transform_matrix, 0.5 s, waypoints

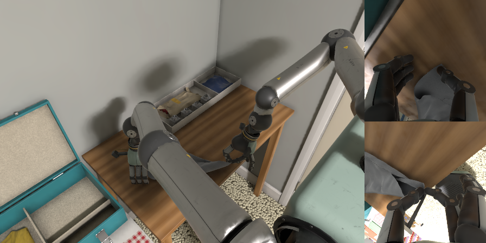R 432 -174 50, 22 22 -95, -66 -68 -31, 0, tips 0 -11 144, 23 78 145, 0 6 144, -23 78 145. L 655 107 23, -9 9 -99, 70 -70 -13, 49, tips 0 34 145, 23 -33 147, 0 -32 147, -23 -33 147. Base. Camera 96 404 886, 53 -49 -69, -70 -71 -3
right matrix: 0.718 -0.660 0.221 0.432 -0.696 -0.684 0.218 -0.174 0.008 -0.310 -0.951 0.050; gripper: 0.000; thumb: 0.000 -0.011 0.144; index: 0.023 0.078 0.145; middle: 0.000 0.006 0.144; ring: -0.023 0.078 0.145
left matrix: 0.709 0.699 -0.094 0.655 0.706 -0.703 0.089 0.107 -0.004 -0.129 -0.992 0.023; gripper: 0.049; thumb: 0.000 0.034 0.145; index: 0.023 -0.033 0.147; middle: 0.000 -0.032 0.147; ring: -0.023 -0.033 0.147
base: 0.000 0.000 0.000

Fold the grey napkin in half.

right matrix: 0.718 -0.660 0.221 0.433 -0.696 -0.684 0.218 -0.174 0.007 -0.310 -0.951 0.050; thumb: 0.000 -0.003 0.140; index: 0.023 0.077 0.145; middle: 0.000 -0.004 0.140
left matrix: 0.699 0.708 -0.104 0.656 0.715 -0.692 0.096 0.104 -0.004 -0.141 -0.990 0.037; gripper: 0.045; thumb: 0.000 0.033 0.145; index: 0.023 -0.030 0.147; middle: 0.000 -0.030 0.147; ring: -0.023 -0.031 0.147
